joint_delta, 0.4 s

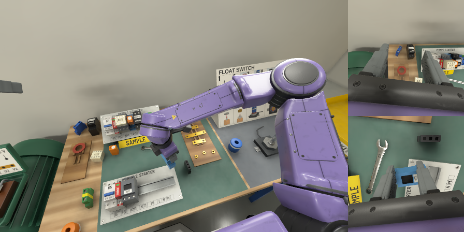R joints 120 26 64 119 75 95 130, 392 -83 89, 7 -21 -98, -96 -28 -1, 39. L joints 138 77 74 109 68 82 0, 553 337 371, 75 -16 -64, -20 -98 0, 64. Torso joints 721. Base. Camera 127 -22 588, 67 -19 -72, -27 -96 0

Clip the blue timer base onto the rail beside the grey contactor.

R441341588458533533756490 L500500500500500499500500 B500500500
